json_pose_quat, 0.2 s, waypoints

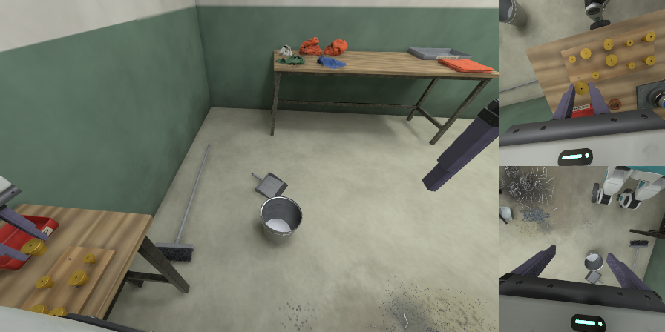R 400 -300 324, 0 0 -100, 0 100 0, 128. L 218 530 135, 0 0 -100, -100 -1 0, 34. Base. Camera 151 17 547, 70 15 -70, 21 -98 0
{"right": {"position": [0.400, -0.300, 0.324], "rotation": [0.000, 0.000, 1.000, 0.001], "gripper": 0.128}, "left": {"position": [0.218, 0.530, 0.135], "rotation": [0.002, 0.710, -0.705, -0.001], "gripper": 0.034}, "base": [0.000, 0.000, 0.000]}

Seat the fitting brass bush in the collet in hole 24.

{"right": {"position": [0.400, -0.300, 0.325]}, "left": {"position": [0.218, 0.530, 0.136], "gripper": 0.000}, "base": [-0.010, 0.000, 0.003]}
